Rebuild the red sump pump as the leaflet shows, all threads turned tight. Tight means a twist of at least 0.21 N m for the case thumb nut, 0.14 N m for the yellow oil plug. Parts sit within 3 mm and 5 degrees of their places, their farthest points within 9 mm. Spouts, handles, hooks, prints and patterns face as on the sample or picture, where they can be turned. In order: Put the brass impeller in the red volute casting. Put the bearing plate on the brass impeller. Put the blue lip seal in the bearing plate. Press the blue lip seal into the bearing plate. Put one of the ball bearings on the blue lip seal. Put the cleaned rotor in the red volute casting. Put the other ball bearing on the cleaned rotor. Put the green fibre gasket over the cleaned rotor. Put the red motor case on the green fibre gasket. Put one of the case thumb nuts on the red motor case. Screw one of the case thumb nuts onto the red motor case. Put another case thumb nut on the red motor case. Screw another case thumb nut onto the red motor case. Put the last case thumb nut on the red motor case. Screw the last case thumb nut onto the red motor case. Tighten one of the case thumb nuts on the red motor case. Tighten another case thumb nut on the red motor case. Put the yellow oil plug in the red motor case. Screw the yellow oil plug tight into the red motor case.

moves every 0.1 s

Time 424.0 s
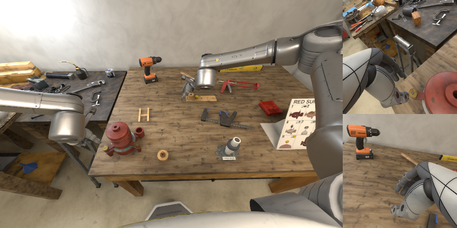C549 R523621395460591510525500597031t515527634i525574636m507574635r489543571e603532329 L415627321522596516595483474034t515474634i525425635m507425635r489456571e365523282

R506497505501499501500 L500527499e505518515
L500527498e505518514
L500521498
R500499499 L501514499
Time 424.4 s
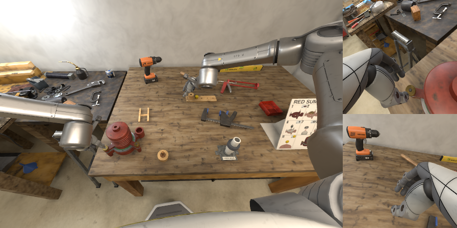C549 R525621397459591510524500597031t515527634i525574636m507574635r489543571e604532329 L415638320522596517595483474034t515474634i525425635m507425635r489456571e367531287

L501507499
hold
hold
hold
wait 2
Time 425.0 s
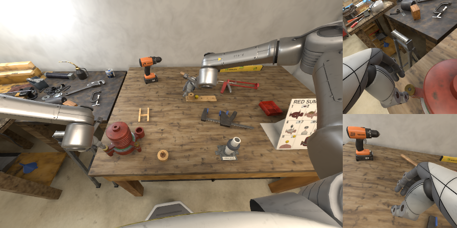C549 R524621397459591510524500597031t515527634i525574636m507574635r489543571e604532329 L415640321522596517595483474034t515474634i525425635m507425635r489456571e367532289

R499500498 L501499499
hold
L501499499
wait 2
L502503500498495501500
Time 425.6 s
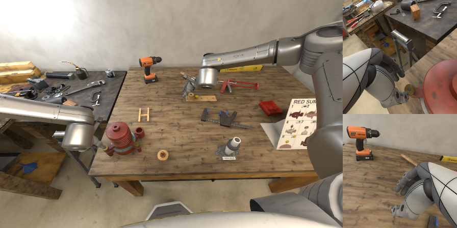C549 R524621397459591510524500597031t515527634i525574636m507574635r489543571e604532329 L415640321522596517595483474034t515474634i525425635m507425635r489456571e367532289

L503506501496489502500
L504508502494486503500
L505509502494485503500
L505512502495487502500
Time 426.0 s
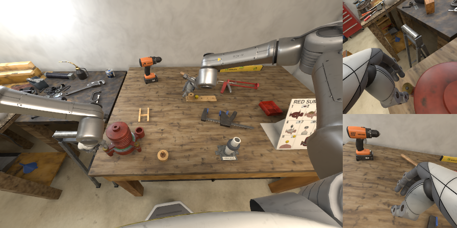C549 R524621397459591510524500597031t515527634i525574636m507574635r489543571e604532329 L416644321515598513599486494034t515474634i525425635m507425635r489456571e372537296

L504513501496490502500
L503512500498494501500
L502511500499498500500
hold
